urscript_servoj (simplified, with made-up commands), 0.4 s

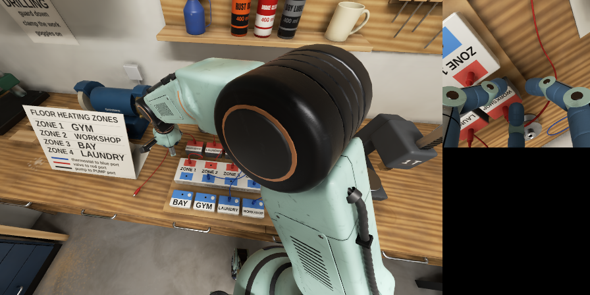R joints -52 30 91 -9 42 29, 380 462 166, 18 17 -97, 86 44 24, 24, tips 0 -20 147, 17 10 147, -17 10 146. Torso joints 313. Base. Camera 41 218 675, 57 7 -82, 13 -99 0
servoj([-0.9014, 0.5276, 1.5883, -0.1550, 0.7340, 0.5113])
rq_move(212)
set_thumb([0.000, -0.020, 0.147])
set_index([0.017, 0.010, 0.147])
set_middle([-0.017, 0.010, 0.146])
set_torso([0.313])
set_base([0.000, 0.000, 0.0000])

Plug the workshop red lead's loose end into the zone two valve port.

servoj([-0.9732, 0.8084, 1.1483, 0.1009, 1.1919, 0.9934])
rq_move(213)
set_index([0.017, 0.010, 0.146])
set_middle([-0.018, 0.010, 0.147])
